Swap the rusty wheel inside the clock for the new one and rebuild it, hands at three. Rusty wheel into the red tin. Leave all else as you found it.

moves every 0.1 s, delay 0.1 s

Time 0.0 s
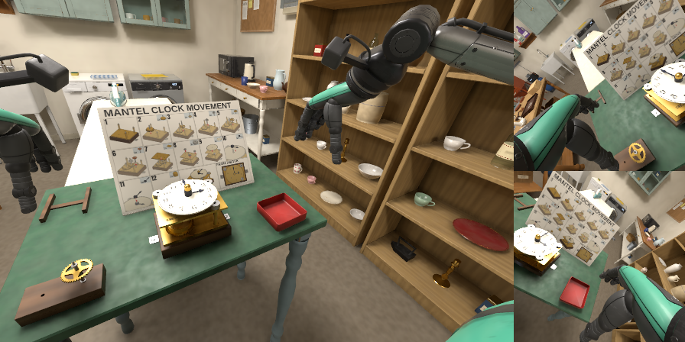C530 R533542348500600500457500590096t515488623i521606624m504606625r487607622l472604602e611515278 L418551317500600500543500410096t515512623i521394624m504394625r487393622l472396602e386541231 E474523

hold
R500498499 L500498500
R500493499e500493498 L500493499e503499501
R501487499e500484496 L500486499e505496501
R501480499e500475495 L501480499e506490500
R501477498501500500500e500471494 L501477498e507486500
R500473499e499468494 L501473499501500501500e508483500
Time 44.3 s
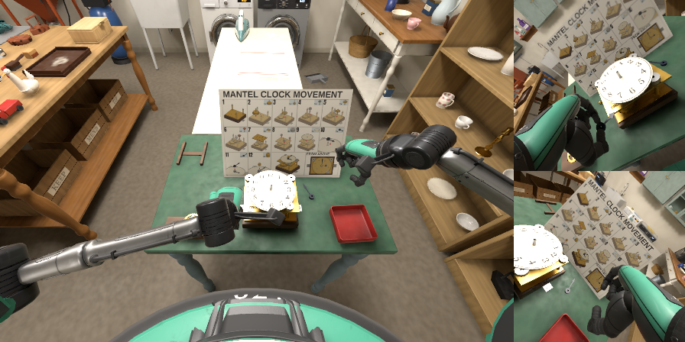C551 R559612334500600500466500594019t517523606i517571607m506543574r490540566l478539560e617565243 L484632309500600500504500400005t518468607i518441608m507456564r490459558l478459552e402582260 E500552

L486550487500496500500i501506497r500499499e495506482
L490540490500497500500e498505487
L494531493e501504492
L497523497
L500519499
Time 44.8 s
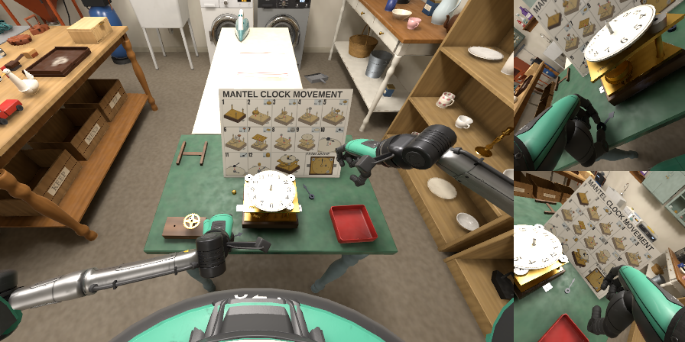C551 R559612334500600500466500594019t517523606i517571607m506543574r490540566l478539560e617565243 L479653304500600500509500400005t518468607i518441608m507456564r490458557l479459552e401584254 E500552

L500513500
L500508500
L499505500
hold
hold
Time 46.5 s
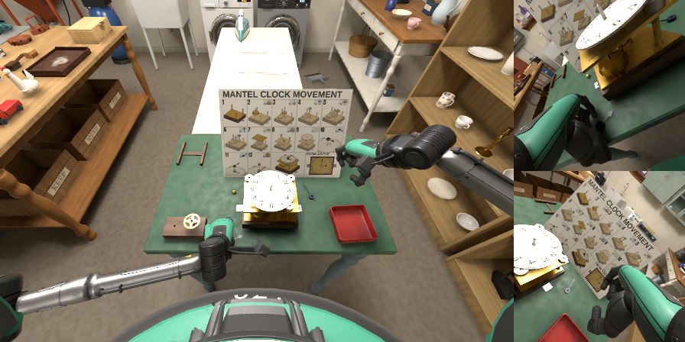C551 R559612334500600500466500594019t517523606i517571607m506543574r490540566l478539560e617565242 L479656304500600500509500400021t517477606i516425607m507457572r490459561l478460555e402585253 E500552

L500486500t500497499i501505500m500500501r500501504l501501503
L500481500t500496499i501506499m500500497r500500499l501500500
L500482500i501505500r500500497
L500488500t500503501i500499501m500500502r500500502l500500502
L500494501t500501501i500501501m500500502r500500503l500500502
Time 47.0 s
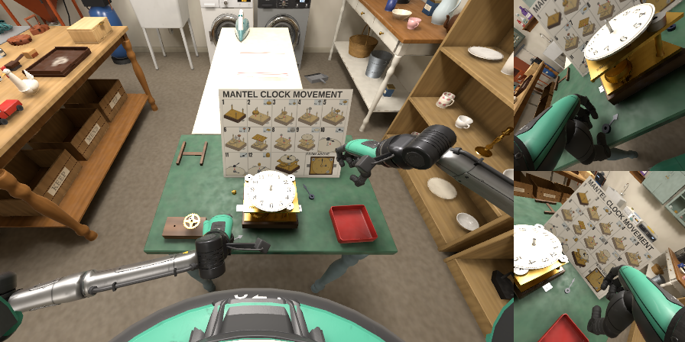C551 R559612334500600500466500594019t517523606i517571607m506543574r490540566l478539560e617565243 L479649304500600500509500400016t517474605i517430607m507457571r490460563l479461557e400584254 E500552

Lt500503501i500499501m500500503r500500502
L501499500r500500501l500500501
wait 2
L500498500
L500496500
L500496500
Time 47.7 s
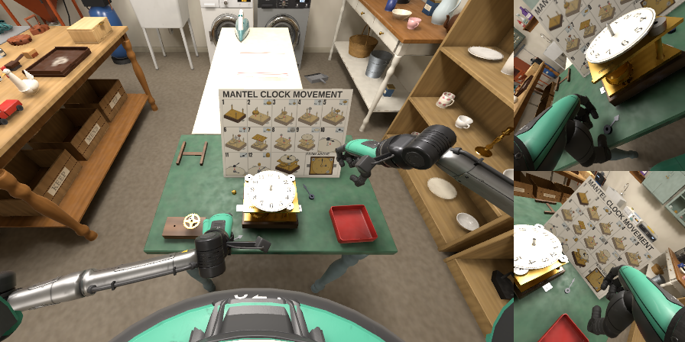C551 R559612334500600500466500594019t517523606i517571607m506543574r490540566l478539560e617565243 L479648304500600500509500400019t517477606i517429608m507457574r490460566l478461560e400584254 E500552

hold
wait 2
Lt500501501i499499502
Lt501506508i498492510
Lt501515516i497479516
Lt498527516i499472513
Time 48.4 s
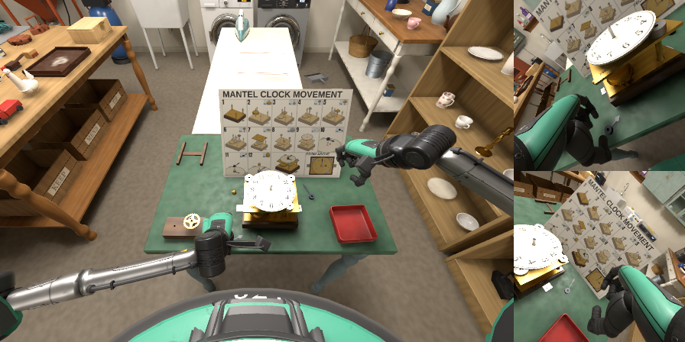C551 R559612334500600500466500594019t517523606i517571607m506543574r490540566l478539560e617565243 L479647304500600500509500400036t518486619i514414622m507457574r490460566l478461560e400584254 E500552

Lt498525509i500478506
Lt500520501
Lt499509499
Li500498500
Li500498500
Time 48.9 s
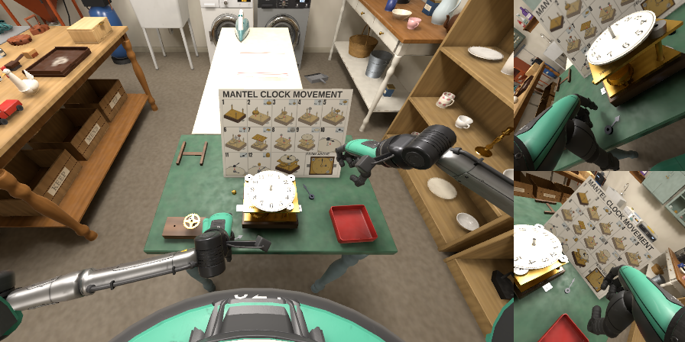C551 R559612334500600500466500594019t517523606i517571607m506543574r490540566l478539560e617565243 L479647304500600500509500400069t515511623i515396624m507457574r490460566l478461560e400584254 E500552

Lt499502499i500497499
Rt500500502i499501503 Lt500501500
Rt501494510i498509512
Rt501482517i498522517
Rt500471515i499529512
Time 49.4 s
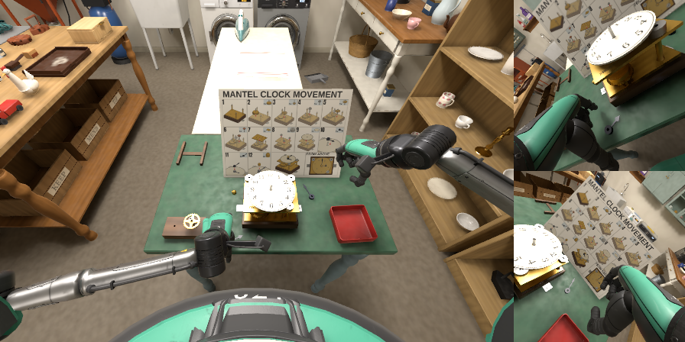C551 R559612334500600500466500594031t518517616i515582620m506543574r490540566l478539560e617565243 L479647304500600500509500400070t515512623i515397625m507457574r490460566l478461560e400584254 E500552

Rt499472507i501523504
Ri501513499
Rt498492498
Rt498497499
hold
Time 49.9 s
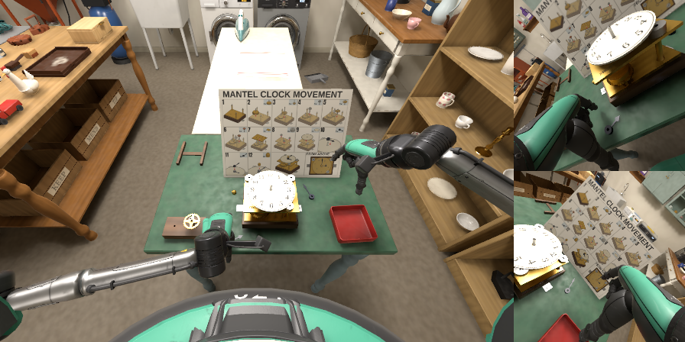C551 R559612334500600500466500594072t515488623i515606623m506543574r490540566l478539560e617565243 L479647304500600500509500400070t515512623i515397625m507457574r490460566l478461560e400584254 E500552

hold
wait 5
R487503499500505504500t500509502i500490502 L503483512501501496500t500493501i500503501
R472506497499510509500t500514502i500484502 L506466525501502492500t500487501i500509501e493488513
R457510496498515513500t500516501i500483501 L509452537501503490500t500485501i500512501e492484519
R452511496497517514500t500512500i500487500 L510449541500504488500t500488500i500510500e495484521
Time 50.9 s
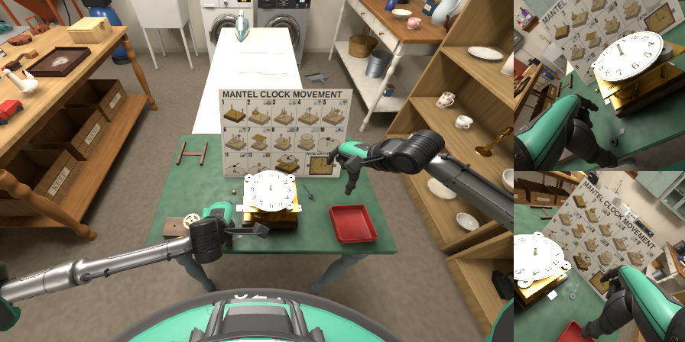C551 R549614334490599499478498598052t515500625i515591625m506543574r490540566l478539560e612572243 L482636313508600501507500400054t515500624i515406626m507457574r490460566l478461560e398580258 E500552

R452511495497518514500t500510500i500488500 L512451545500504487500t500488500i500509499e497485520
R459510495498516512500t500512500i500487500 L511459544500504487500t500487500i500509500e499487519
R473511497499510508500t500513500i500488500 L509476534501503490500t500487500i500510500
R487513498500504504500t500511500i500489500 L506494521501502493500t500489500i500512500
R496509500t500509500i500495500 L503502509t500491500i500511500
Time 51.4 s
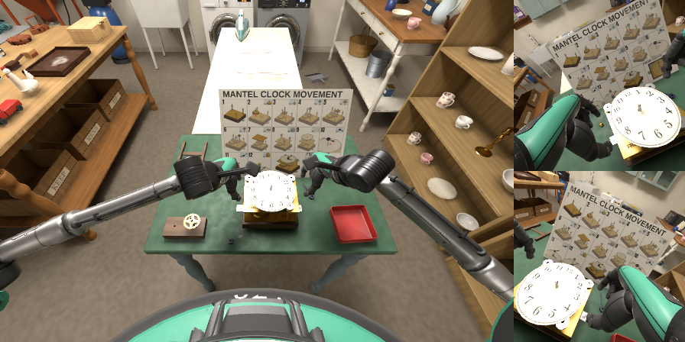C551 R532620332472596500500499600023t515519625i515572625m506543574r490540566l478539560e601585242 L488620331527596500500500400026t515481624i515424626m507457574r490460566l478461560e398575266 E500552

Rt500499500i499500500 Lt500501500i500502500
R500500500500500500500t500503499i500494499r500500499l500500499 Lt500494499i501507499m500500499r500500499l501500499
Rt500501500i500498500r499500500l501500500 Lt500499500i500504500m499500500r500500501l501500500
Rt500503500 Lt500496500
Rt501509499i501493499m500500498r500500499l500501499 Lt500496499i500505499r500500501
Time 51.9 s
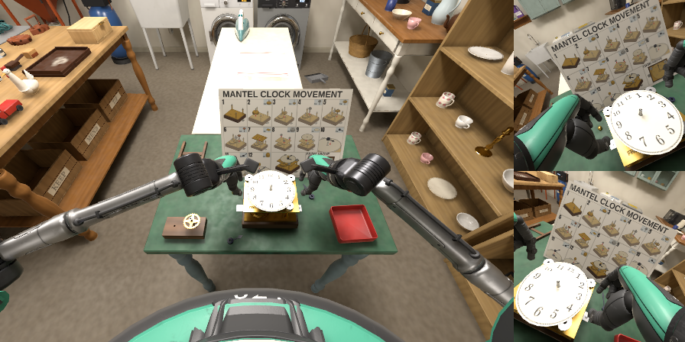C551 R531620332472596501500499600019t515522624i515569625m506543574r490540566l479539560e600585242 L488620332528596500500500400018t515477624i515430626m506457574r490460566l479461559e398575266 E500552

Rt500501500i500499500m500500501r501500500l500501500 Lt500499500i500501500m500500501
Rt500507499i500494499m500500499r500500499l500500499
Rt499498501i499504501m500500501r500500501l500500501 L500500500
hold
Rm500500501
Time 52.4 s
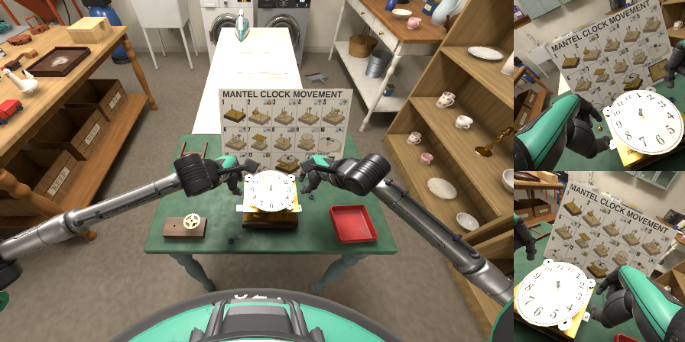C551 R531621332472596501500499600014t515526625i515567625m506543573r490540566l478539560e600585242 L488620332528596500500500400017t515476624i516431626m506457574r490460566l479461560e398575266 E500552

Ri500502500
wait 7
R500508500 L501508500
R499516500 L502515500
R497519499 L503518499
R496516500500501500500 L504514499
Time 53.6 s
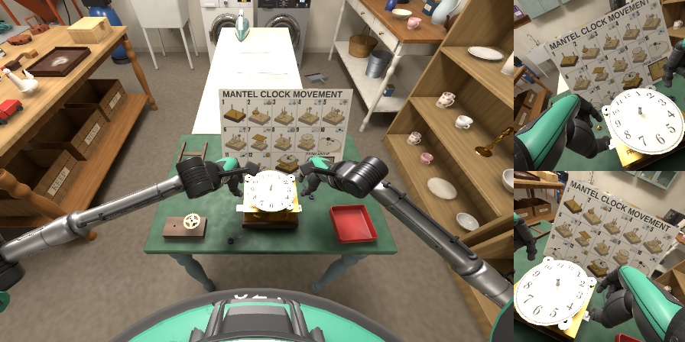C551 R531626332472596500500500600017t515525625i515569625m506543574r490540566l478539560e599586241 L488625332528596500500500400017t515476624i516431626m506457574r490460566l479461560e400577265 E500552

R495509500 L506508500500501500500
R492503500 L507502500
R491500500 L508499500500500500500
R491500500 L508500500
L506500500
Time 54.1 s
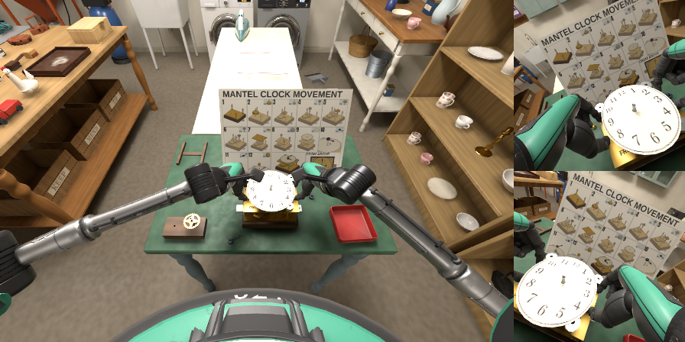C551 R528628332472596501501500600016t515525625i515569625m506543574r490540566l478539560e596589242 L492627331528596500500500400017t515476624i516431626m506457574r490460566l479461560e403579266 E500552

R497499500
Rt502500499
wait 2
Lt502500500i500500499
Rt503500500
R499498499 L501497499
R499494499t504500501 L501494500t502499500
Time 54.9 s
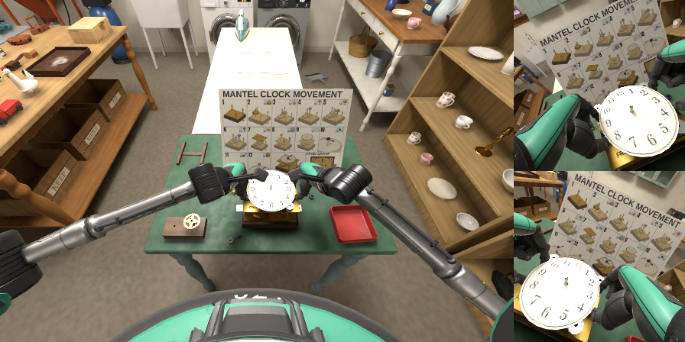C551 R527628332472596501501499600017t514524624i515569625m506543574r490540566l478539560e595589242 L492627332527596500500500400017t514476624i515430625m506457575r490460566l479461560e403579266 E500552

R499491499 L501490500t502493499i501506499m500500498r500500498l500500499
R499489500 L501489500t502487497i502513497m500500497r500500497l500500497
R499486500 L502486499t502484496i502516496m500500497l501500497
R499482500 L502482499t502488497i501512497m500500497r500500497
R498483499 L502483499t501498500i500503500m500500497r500500497l501499497
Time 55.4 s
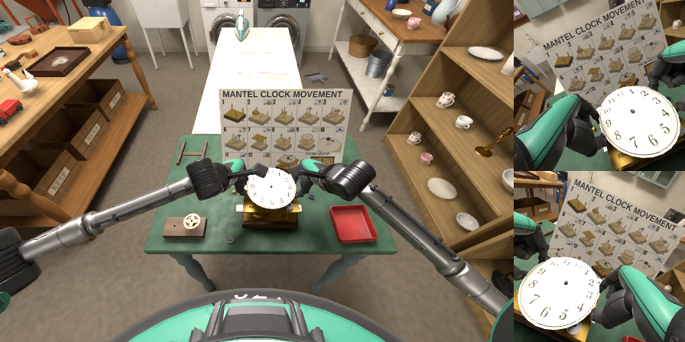C551 R527623332473596501501499600017t514524625i515569625m506543574r490540566l478539560e596588243 L492622332527596500500500400000t514464622i516441622m506457571r490460564l479461557e402578267 E500552

R498490499 Lt501504502i500497502m500500497
Rt504501500 L501496499t501507502i500495502m500500497r500500497
Lt501506501i499495501m500500497l500499498
Lt501506501i499495501m500499498r500499498
Lt501505501m500499500r500499500l500500501
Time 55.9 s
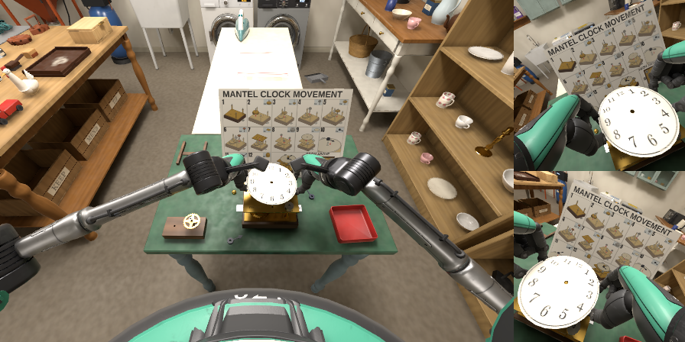C551 R527620332472596501501500600017t515524625i515569625m506543574r490540566l478539560e596588244 L492619332527596500500500400007t514469623i516437624m506457567r490460560l479460554e402577267 E500552

Li500497501m500500502r500499502
Lt501503501m500500503l500501503
Ri499500500 Li500498500m500500503r500500502
R498496500t502501499 L500498500t501502500m500500503r500500502l500500502
R491486501 L493487502500501499500e492491502
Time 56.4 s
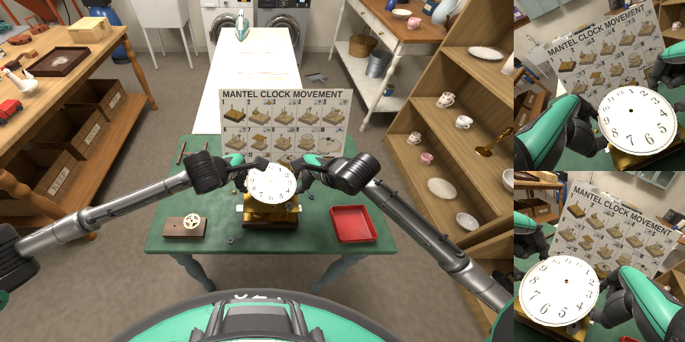C551 R527619332472596501501500600017t516524625i514569625m506543574r490540566l478539560e596588244 L492618332527596500500500400015t514473624i515432625m506456570r490459562l479460556e402577267 E500552

R482476503500502500500 L484477506500502499500m500500502r500500502l500500501e484483502
R469477506500503500500t501501500 L471478510500503499500l500500501
R459486508500504499500t500501500i500499500 L461488512500504499500
R454499509500504499500i501499500 L456501513500505499500m500500501
R453508509500505499500 L455510514500505499500t501498500i501503500
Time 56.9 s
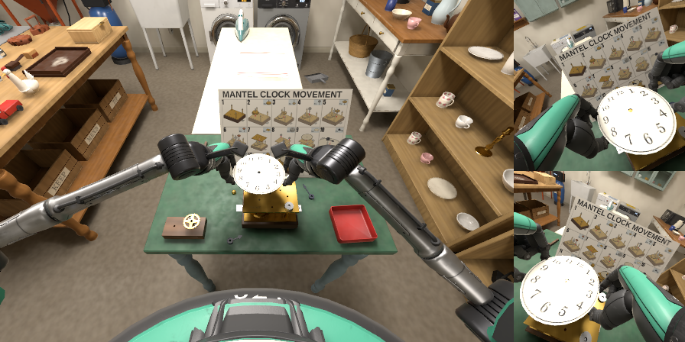C551 R514612334473596502505500600017t516525624i514569625m506543574r490540566l478539560e583592254 L480611336529596499496500400015t514474624i515431625m506457571r490459564l478460558e391568264 E500552

R454513508500505499500 L456515514500505499500i501504500m500500499r500500499l501500499
R455513508501505499500 L457515514500505499500t501497500m500500498r500500498l501500498
R455515508501504499500t500500501e464502517 L458517514501505499500t500499500i500502500
R455517508501504499500e470496522 L458519514501504499500l500500499
R457521509500504499500e471494520 L460523513500504499500t500501500i500500499
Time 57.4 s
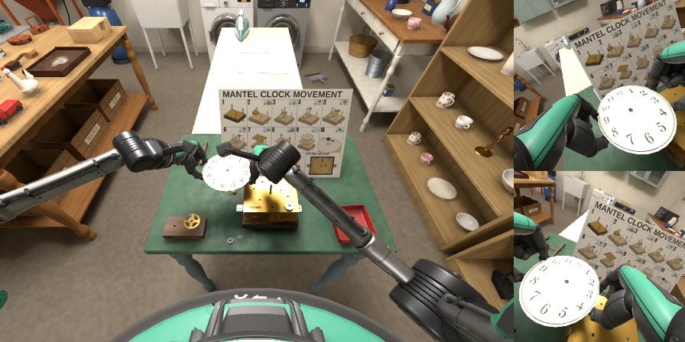C551 R492619339476597504513499599017t515524624i515569626m506543574r490540566l478539560e565594263 L458619343530595497487501401013t515473624i515433625m507457570r491459562l479460556e382560257 E500552

R459523509500504500500e467496513 L462525512500504499500m500500501r499500501l500500501
R461526508501504500500e464497507 L463528511500504499500
R462529506501504500500e463497505 L465531511500504499500
R463530506501504500500e467492510 L467532511500504500500t501501500i500500501m500500501r500500501l500500501
R466531506500503500500t501501499e472487517 L470534509500504500500t501500500
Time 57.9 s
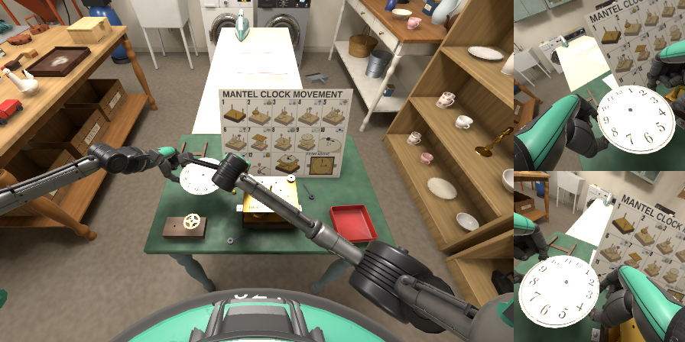C551 R472633343477597506520499598017t515524625i515569626m506543574r490540566l478539560e547592268 L438633350532595495481501402014t514474624i515432624m507457571r490459563l479460557e383560257 E500552

R473529506500502500500e478485518 L476531508t501499500i501501500
R480526504500502500500i500500499e482486514 L483528506500502500500t501499500
R489521502t502501500e488489510 L492523503500502500500t501500500
R495518500e495492508 L498520499
R500514500t501501500e499495506 L502516498
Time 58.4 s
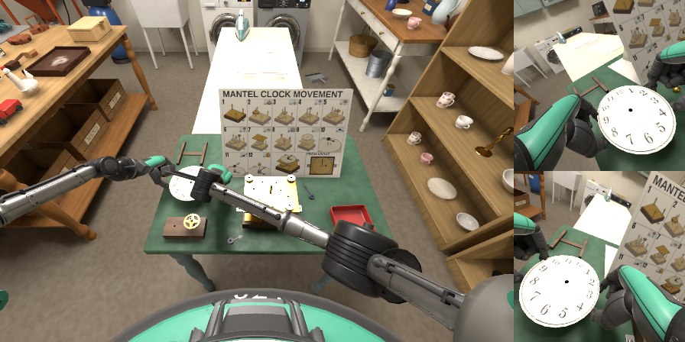C551 R461646345478597507524499597017t515525624i515569625m506543574r490540566l478539560e539586275 L428647353532594494477502403014t515474624i515432625m507457571r490459564l478460558e387566259 E500552

R500511500t501507498i501494499m500500499r500500498l501500499e499497504 L503512498i500501500
Rt502514497i502487498m500500497r500500497l501500497e500498502 L503507499t500498500i500502500
R500501500t502516496i502485497 Li500503500m500500499r500500499l501500499
Rm500500497r500500497l501500497 Li500502500r500500498
Rt501502499i500497499m500500497r500500497l501500498 Lt500499500
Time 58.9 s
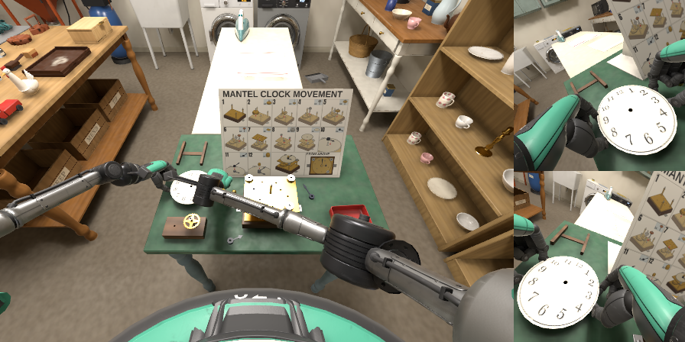C551 R461650345478597507524498597000t515538621i517557623m506543571r490540563l479539557e539585276 L427651353532595494477502403014t515474624i515433625m507457571r490459563l479460557e388568260 E500552

Rt501496501i500503501m500500497l500500498 Li501500500r500500499
Rt500493502i499506502m500500497r500500497l500500498
Rt500493502i499507502m500500497l500500498 Lt500501500m500500501r500500501l500500501
R502500499t500493502i499506502m500501498r500501499l500501499 L502501499
R505500498i500505501m500501500l500501500e506499502 L498501500
